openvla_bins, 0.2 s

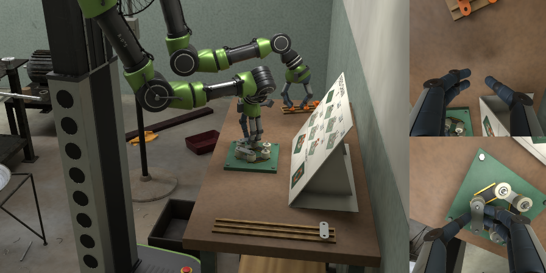R 152 3 1714, 3 90 44, 43 39 -82, 19, tips 0 -19 145, 12 18 146, -12 15 147. L 338 -120 1867, 2 90 44, 94 14 -32, 25, tips 0 22 145, 12 -20 146, -12 -21 147. Base. Camera 820, -3 -90 -44

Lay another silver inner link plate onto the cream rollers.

128 127 128 128 128 128 45 128 125 128 128 131 128 128 132 128 128 128 128 128 128 128 50 128 128 128 128 128 128 128 128 128 128 128 128
